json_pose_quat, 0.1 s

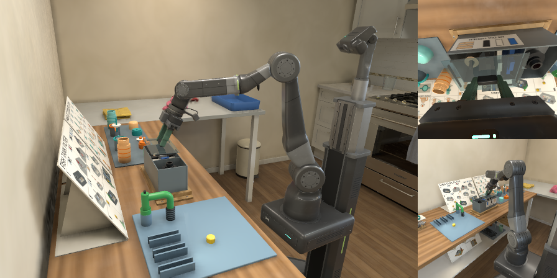R 552 -311 166, 45 -7 -89, 9 100 -3, 43. Base. Camera 908 745 573, -45 -83 -34, -88 47 3
{"arm": {"position": [0.552, -0.311, 0.166], "rotation": [0.231, 0.040, 0.972, -0.025], "gripper": 0.043}, "base": [0.000, 0.000, 0.000]}

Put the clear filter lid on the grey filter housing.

{"arm": {"position": [0.553, -0.311, 0.163], "rotation": [0.232, 0.040, 0.972, -0.025], "gripper": 0.033}}
